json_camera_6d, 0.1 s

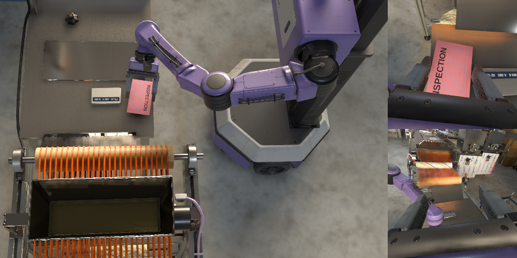R -126 -550 1471, -33 92 -22, -88 -38 -29, 94. L -179 -113 1731, -15 91 39, -99 -14 -5, 76. Camera 2195, 9 -38 -92
{"right": {"position": [-0.126, -0.550, 1.471], "rotation": [0.349, -0.103, -0.932, -0.879, -0.381, -0.287], "gripper": 0.094}, "left": {"position": [-0.179, -0.113, 1.731], "rotation": [-0.008, 0.391, -0.920, -0.989, -0.138, -0.050], "gripper": 0.076}}

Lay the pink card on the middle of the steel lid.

{"right": {"position": [-0.126, -0.550, 1.471], "rotation": [0.348, -0.103, -0.932, -0.879, -0.381, -0.287], "gripper": 0.094}, "left": {"position": [-0.201, -0.134, 1.731], "rotation": [-0.142, 0.361, -0.922, -0.950, -0.310, 0.025], "gripper": 0.075}}
